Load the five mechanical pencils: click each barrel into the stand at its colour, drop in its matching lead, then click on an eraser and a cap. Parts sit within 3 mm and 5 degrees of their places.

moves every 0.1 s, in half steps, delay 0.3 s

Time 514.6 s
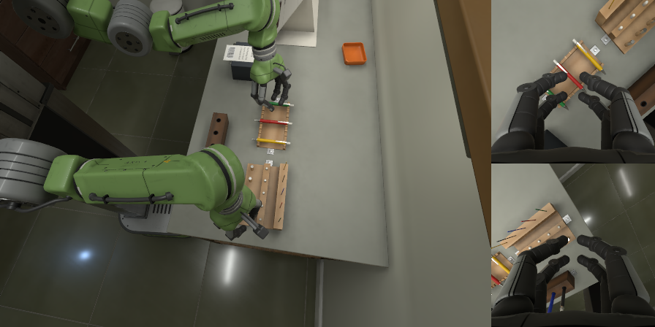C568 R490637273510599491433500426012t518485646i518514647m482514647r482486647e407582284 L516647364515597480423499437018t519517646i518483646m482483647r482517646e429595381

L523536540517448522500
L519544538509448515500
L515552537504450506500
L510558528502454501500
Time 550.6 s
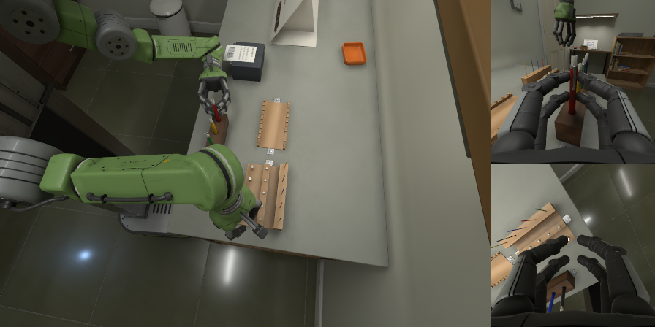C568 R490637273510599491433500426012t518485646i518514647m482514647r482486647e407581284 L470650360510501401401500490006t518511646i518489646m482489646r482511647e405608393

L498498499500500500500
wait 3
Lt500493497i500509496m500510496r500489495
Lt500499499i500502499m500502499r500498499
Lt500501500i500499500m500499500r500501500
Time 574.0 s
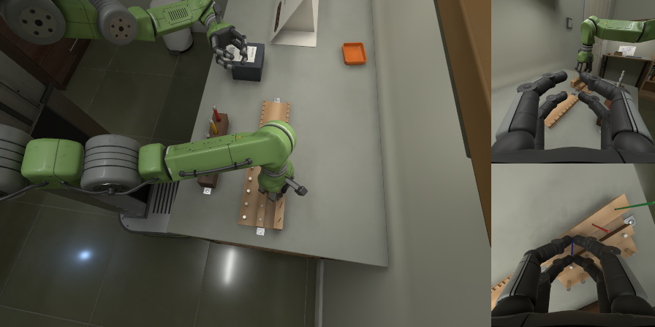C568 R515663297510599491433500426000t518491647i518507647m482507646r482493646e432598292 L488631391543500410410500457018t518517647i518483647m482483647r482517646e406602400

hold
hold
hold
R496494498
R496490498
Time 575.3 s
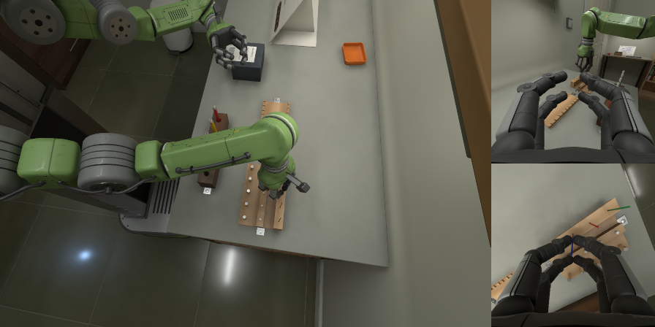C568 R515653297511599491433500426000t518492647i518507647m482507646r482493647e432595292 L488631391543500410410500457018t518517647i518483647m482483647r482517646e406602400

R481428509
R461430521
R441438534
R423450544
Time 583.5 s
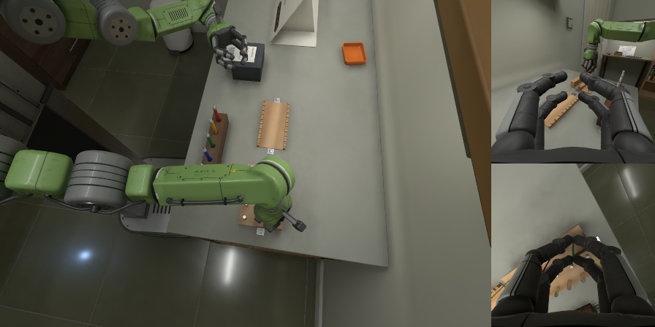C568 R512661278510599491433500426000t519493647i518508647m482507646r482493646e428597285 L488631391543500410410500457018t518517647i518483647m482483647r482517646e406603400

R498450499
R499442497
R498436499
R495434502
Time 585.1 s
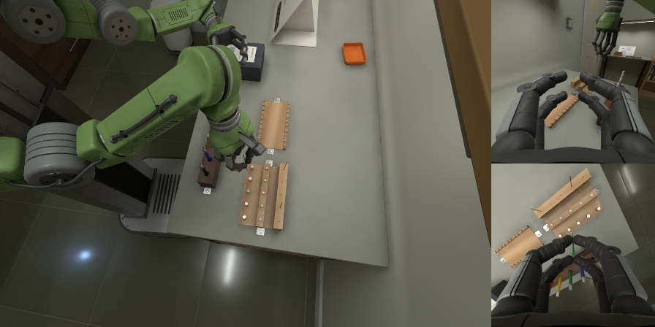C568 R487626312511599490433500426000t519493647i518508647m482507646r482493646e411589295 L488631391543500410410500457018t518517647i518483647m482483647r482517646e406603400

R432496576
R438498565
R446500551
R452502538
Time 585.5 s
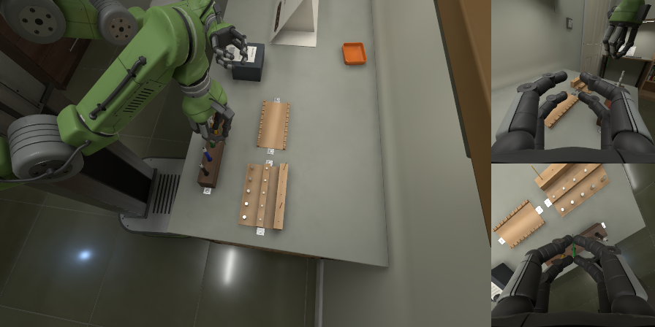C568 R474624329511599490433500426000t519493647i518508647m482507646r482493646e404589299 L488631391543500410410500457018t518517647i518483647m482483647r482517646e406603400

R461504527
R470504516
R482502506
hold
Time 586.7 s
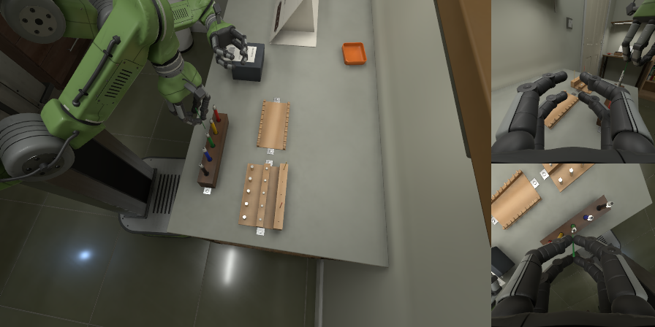C568 R462626338510599490433500426000t519493647i518508647m482507646r482493646e399590299 L488631391543500410410500457018t518517647i518483647m482483647r482517646e406603400

R498522499e497508497
R499530497e497508497
R497536497e493512495
R496534498
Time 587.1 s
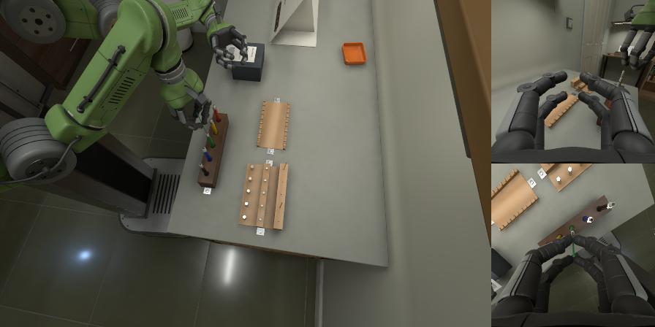C568 R462630337510599490432500426000t519493647i518508647m482507646r482493646e398592299 L488631391543500410410500457018t518517647i518483647m482483647r482517646e406603400

R498528499
R498516499
hold
hold
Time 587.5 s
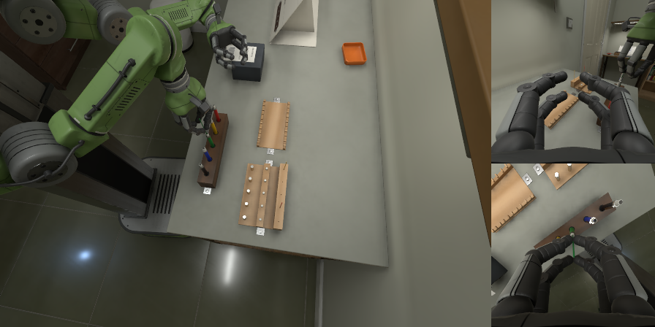C568 R462637337510599490432500426000t519493647i518508647m482507646r482493646e397595298 L488630391543500410410499457018t518517647i518483647m482483647r482517646e406603400

hold
R496494498t500501500i500499500
R502488496t500501500i500499500
R524482490t500499500i500501500m500501500r500499500
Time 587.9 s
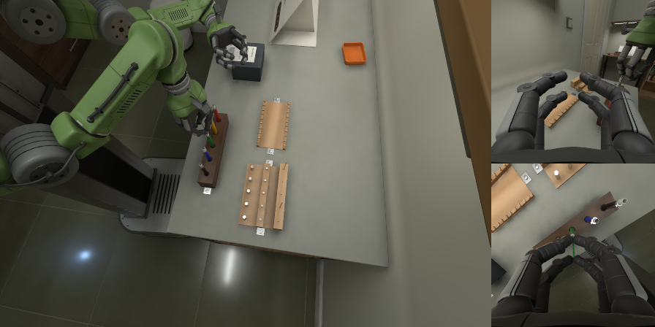C568 R462638337510599490432500426000t519493647i518508647m482507646r482493646e397596298 L488631391543500410410499457018t518517647i518483647m482483647r482517646e406603400

R551482482t500498500i500502500m500502500r500498500
R578488474t500497500i500503500m500503500r500497500
R597494464t500494499i500506499m500506500r500494500
R607498460
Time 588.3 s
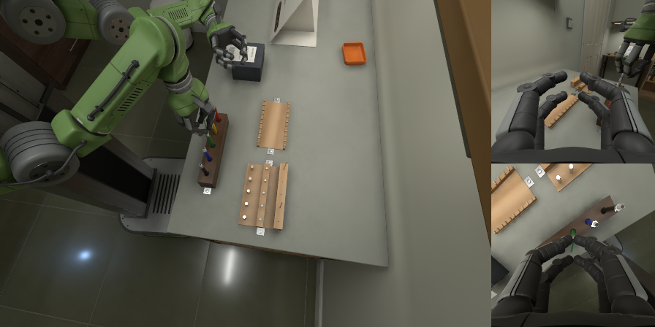C568 R467635336510599491433500426001t519492647i518509647m482508646r482492646e400594299 L488630391543500410410500457018t518517647i518483647m482483647r482517646e406603400

R609504456i500503500
R606510458t500499500i500501500
R605516457
R602526458
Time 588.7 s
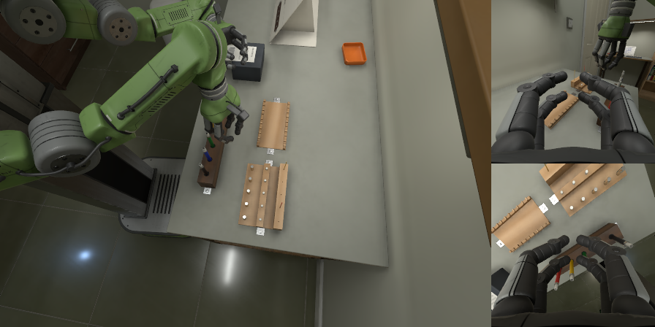C568 R489635328509599490432499426012t519486646i518514646m482513646r482487646e415591302 L488631391543500410410499457018t518517647i518483647m482483647r482517646e406603400

R597536458
R581552467
R560566475
R531568487
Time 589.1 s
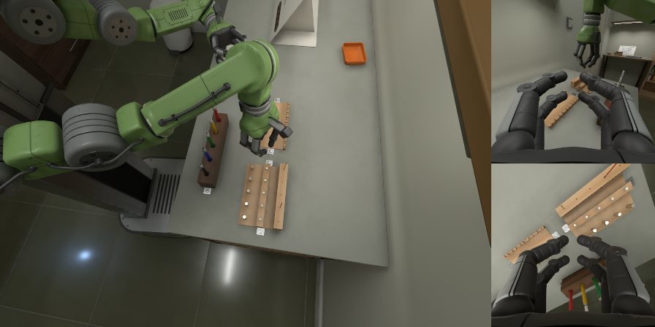C568 R510640320509599490432498426012t519486646i518514646m482514646r482486646e431587302 L488631391544500410410500456018t518517647i518483647m482483647r482517646e406603400

R509560493
R496552498
R494550500
R497540501
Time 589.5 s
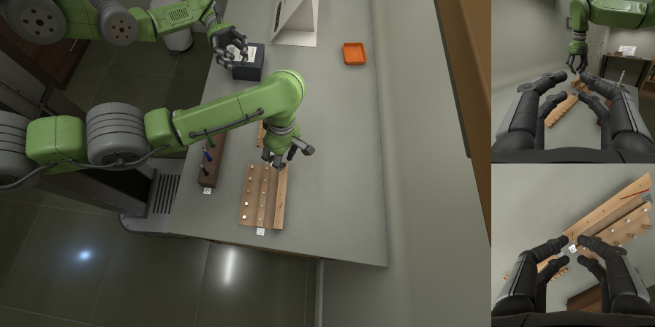C568 R519653317509599490432499426012t519486646i518514646m482514646r482486646e438588302 L488631391543500410410499457018t518517647i518483647m482483647r482517646e406603400

R498530499
R498516499
hold
hold
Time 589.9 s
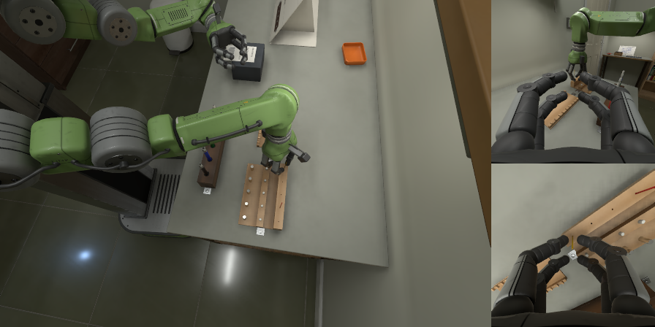C568 R518662317510599490432499426012t519486646i518514646m482514646r482486646e438591302 L488631391543500410410500457018t518517647i518483647m482483647r482517646e406603400

hold
R497498497
hold
hold
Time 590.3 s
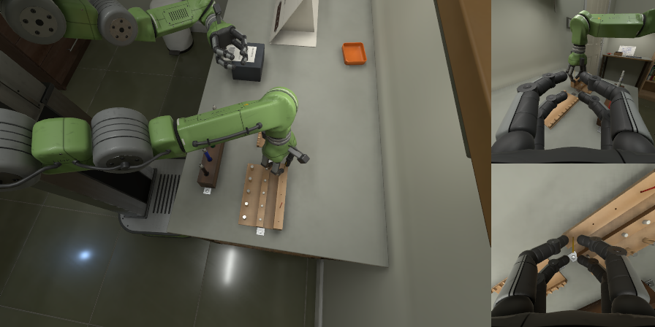C568 R518663317510599490433500426012t519486646i518514646m482514646r482486646e438591302 L488631391543500410410500457018t518517647i518483647m482483647r482517646e406603400

hold
Rt500504500i500495500m500496500r500504500
hold
Rt500504500i500495500m500496500r500504500
Rt500504500i500495500m500496500r500504500
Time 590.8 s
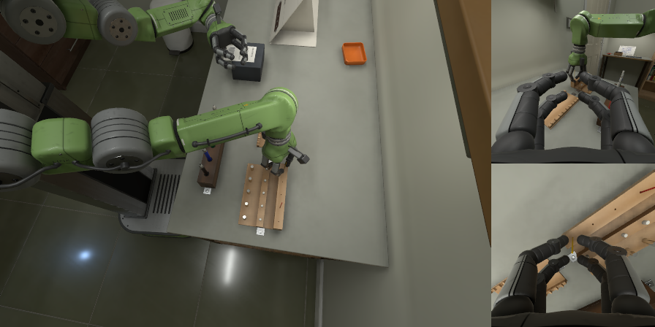C568 R518663317510599490433500426010t519487646i518513647m482514646r482486646e438591302 L488631391543500410410499457018t518517647i518483647m482483647r482517646e406603400

Rt500504500i500495500m500496500r500504500
Rt500504500i500495500m500496500r500504500
Rt500499500i500500499m500496500r500504500
Rt500501499i500497498m500499499r500501499
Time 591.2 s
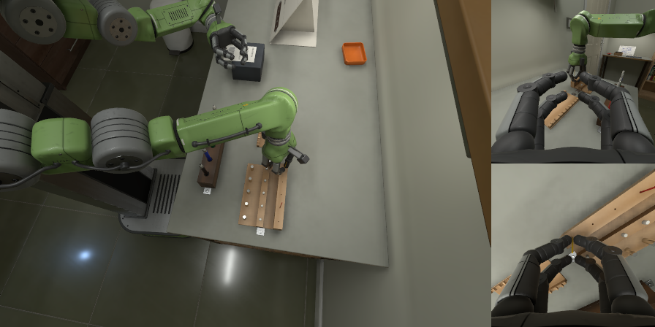C568 R518663317510599490433500426000t519492647i518508647m482508646r482492646e438591302 L488631391543500410410500457018t518517647i518483647m482483647r482517646e406603400

Rm500500499r500500499
Rt500503499i500497499m500499499r500501499
hold
R498496499
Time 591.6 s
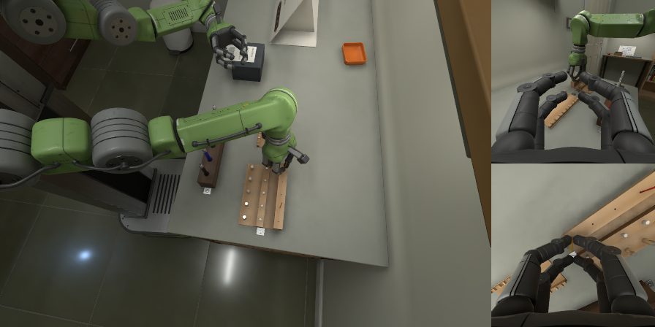C568 R518663317510599490433500426000t519492647i518507647m482507646r482493646e438591302 L488631391543500410410500457018t518517647i518483647m482483647r482517646e406603400

R498492499
R497486497
R497478497
R497470497
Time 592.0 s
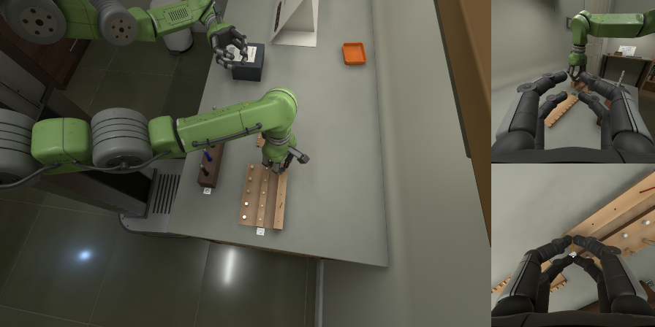C568 R518662317510599490433500426000t519492646i518508647m482507646r482493646e438591302 L488631391543500410410500457018t518517647i518483647m482483647r482517646e406603400

R498462499
R498456499
R498446499
R499438497
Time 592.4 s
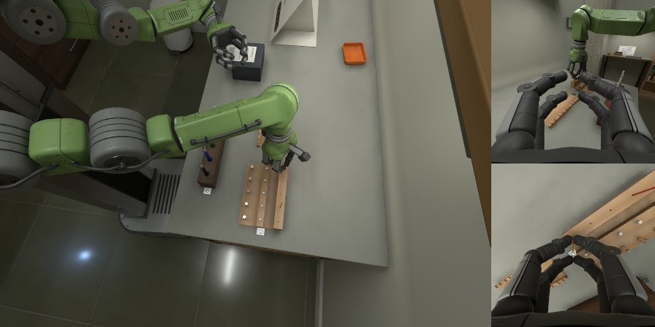C568 R518657317510599491432500426000t519492647i518508647m482507646r482493646e437590302 L488631391543500410410500457018t518517647i518483647m482483647r482517646e406603400

R499434497
R487430505
R472428516
R450432531
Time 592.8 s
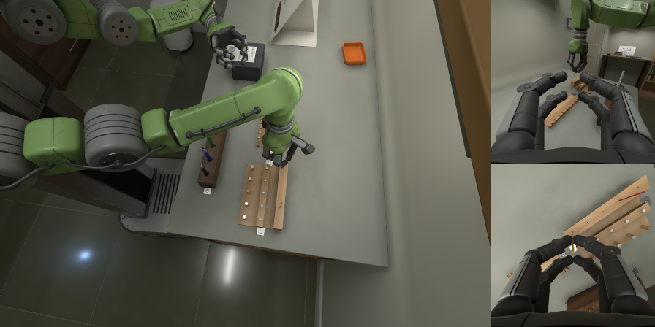C568 R518645317511599491433500426000t519492647i518508647m482507646r482493646e437587302 L488631391543500410410499457018t518517647i518483647m482483647r482517646e406603400

R432444543
R418458552
R413468557
R411476558
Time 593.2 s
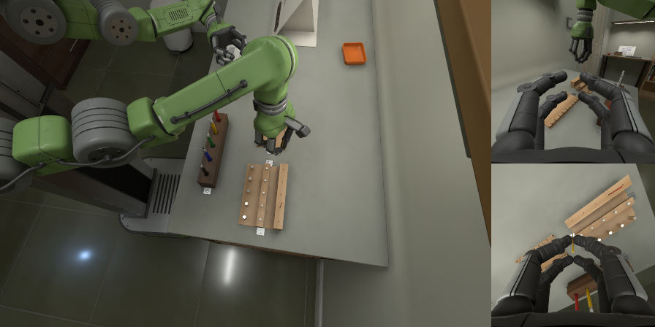C568 R510632323511599491433501426000t519492646i518508647m482507646r482493646e431585303 L488631391543500410410499457018t518517647i518483647m482483647r482517646e406603400

R409480558
R410486556
R411488554
R412492550
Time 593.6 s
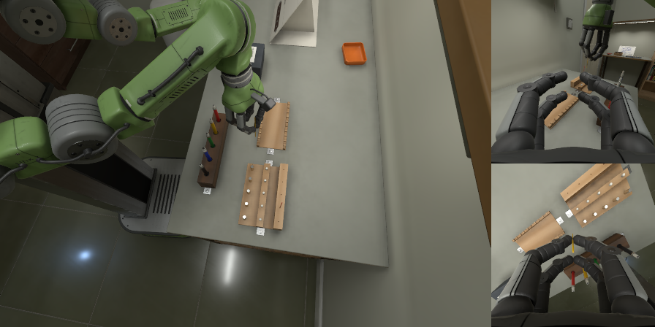C568 R492626335511599491433501426000t519492646i518508647m482507646r482493646e420586306 L488631391543500410410500457018t518517647i518483647m482483647r482517646e406603400

R419496544
R429500535
R441502527
R453504519
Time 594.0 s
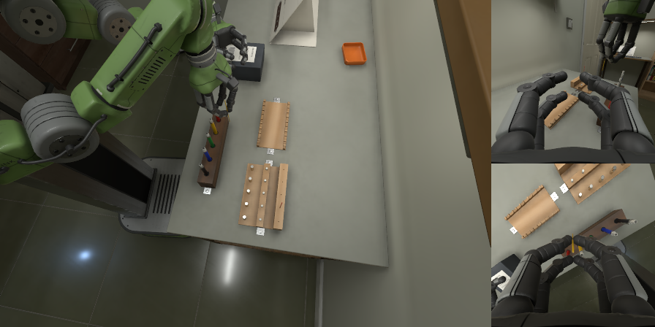C568 R475624345511599491433501426000t519492646i518508647m482507646r482493646e410587307 L488631391543500410410500457018t518517647i518483647m482483647r482517646e406603400

R462504513
R474502506
hold
hold
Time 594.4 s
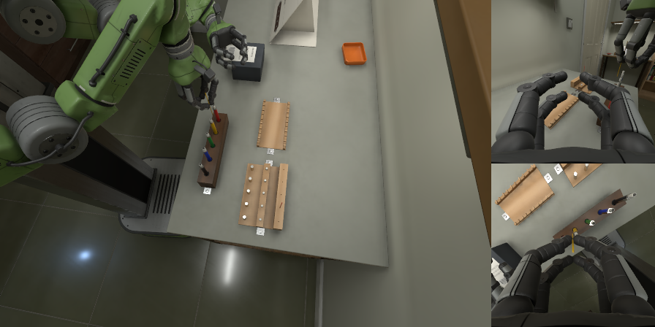C568 R465625350511599491433500426000t519492646i518508647m482507646r482493646e404587307 L488631391543500410410500457018t518517647i518483647m482483647r482517646e406603400

hold
hold
hold
R500504494
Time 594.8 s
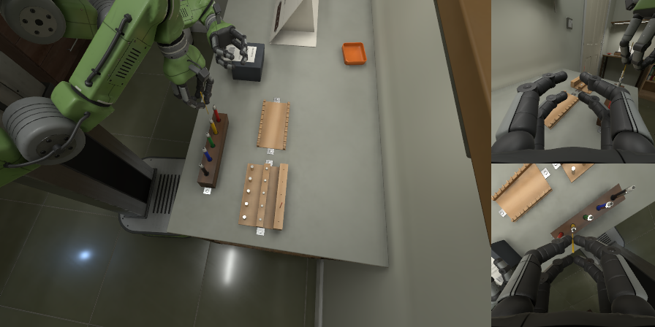C568 R464625350510599490432500426000t519492646i518508647m482507646r482493646e404587306 L488631391543500410410500457018t518517647i518483647m482483647r482517646e406603400

R500510489
R500516489
R499518493
R499520497
R499522497
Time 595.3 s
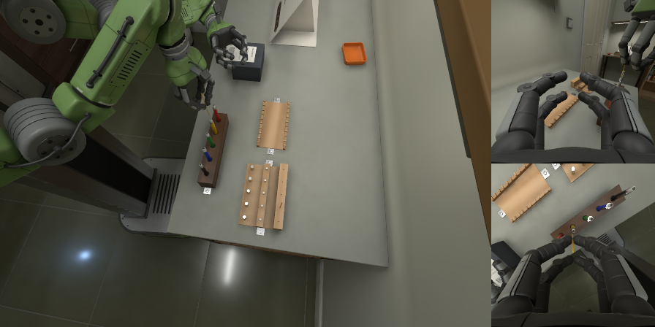C568 R464626349510599490432500426000t519492646i518508647m482507646r482493646e403589306 L488631391543500410410500457018t518517647i518483647m482483647r482517646e406603400

R499528497
R498534499
R498532499
R498528499
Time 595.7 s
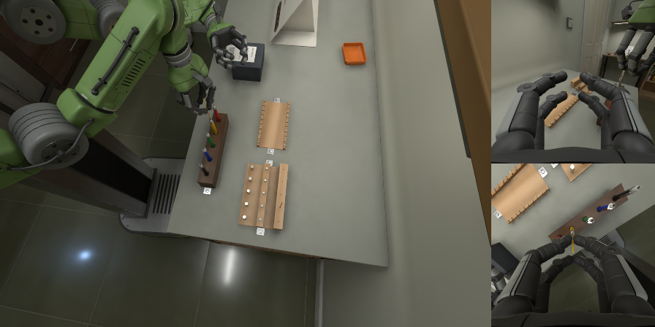C568 R464631349510599490432500426000t519492646i518508647m482507646r482493646e403592305 L488631391543500410410499457018t518517647i518483647m482483647r482517646e406603400

R499516497
hold
hold
hold
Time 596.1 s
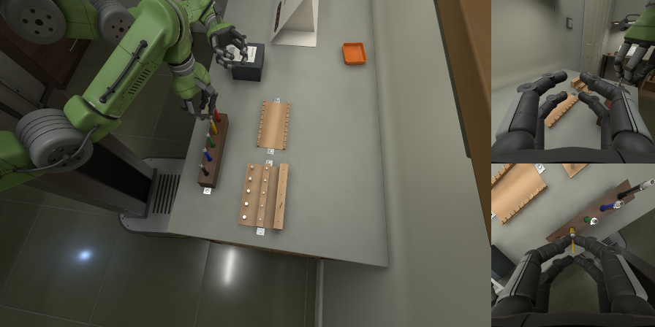C568 R464637349510599490432500426000t519492646i518508647m482507646r482493646e403595305 L488631391543500410410500457018t518517647i518483647m482483647r482517646e406603400

R496492498t500501500i500498500m500499500r500501500
R500486496t500501500i500499500m500499500r500501500
R518484484t500499500i500501500m500501500r500499500
R535486467t500498500i500502500m500502500r500498500
R555486447t500497500i500503500m500503500r500497500
